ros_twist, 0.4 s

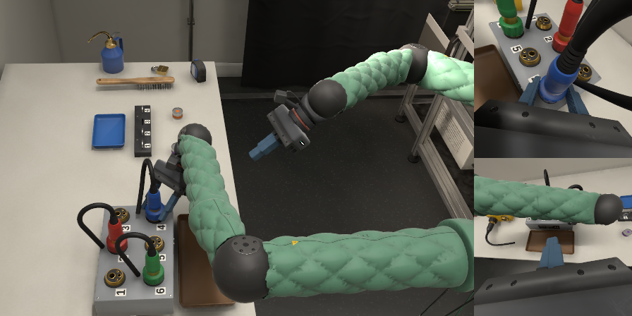R 628 430 311, 29 71 -64, 93 -38 0, 0. L 778 620 105, -15 75 -64, 98 20 0, 49. Camera 46 1106 1183, 49 -51 -71, -67 -74 8

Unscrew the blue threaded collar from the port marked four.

right_twist: {linear: {x: -0.002, y: 0.000, z: 0.001}, angular: {x: 0.00, y: 0.00, z: 0.00}}
right_gripper: {position: 0.000}
left_twist: {linear: {x: -0.001, y: 0.000, z: 0.001}, angular: {x: -0.01, y: 0.00, z: 0.25}}
left_gripper: {position: 0.039}
